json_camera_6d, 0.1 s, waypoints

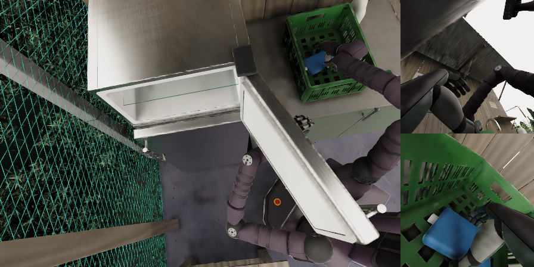R 612 -369 1286, 14 26 96, -37 -88 29, 89, tips 16 -10 140, 21 94 141, 4 95 141, -12 95 136, -28 91 121. L 447 -23 1049, 90 -43 -3, 22 39 89, 68, tips 15 0 139, 21 -84 140, 3 -83 140, -13 -84 136, -27 -87 121. Camera 2145, -15 -29 -95
{"right": {"position": [0.612, -0.369, 1.286], "rotation": [-0.916, 0.400, 0.031, -0.375, -0.880, 0.292], "gripper": 0.089, "thumb": [0.016, -0.010, 0.140], "index": [0.021, 0.094, 0.141], "middle": [0.004, 0.095, 0.141], "ring": [-0.012, 0.095, 0.136], "little": [-0.028, 0.091, 0.121]}, "left": {"position": [0.447, -0.023, 1.049], "rotation": [0.374, 0.813, -0.446, 0.218, 0.391, 0.894], "gripper": 0.068, "thumb": [0.015, 0.000, 0.139], "index": [0.021, -0.084, 0.140], "middle": [0.003, -0.083, 0.140], "ring": [-0.013, -0.084, 0.136], "little": [-0.027, -0.087, 0.121]}}

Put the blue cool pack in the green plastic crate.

{"right": {"position": [0.612, -0.368, 1.286], "rotation": [-0.917, 0.399, 0.029, -0.372, -0.877, 0.303], "gripper": 0.095, "thumb": [0.016, -0.014, 0.141], "index": [0.021, 0.100, 0.141], "middle": [0.004, 0.101, 0.141], "ring": [-0.012, 0.102, 0.136], "little": [-0.028, 0.099, 0.121]}, "left": {"position": [0.447, -0.023, 1.050], "rotation": [0.366, 0.819, -0.442, 0.213, 0.388, 0.897], "gripper": 0.069, "thumb": [0.015, 0.000, 0.139], "index": [0.021, -0.084, 0.141], "middle": [0.004, -0.082, 0.140], "ring": [-0.012, -0.084, 0.136], "little": [-0.027, -0.086, 0.121]}}
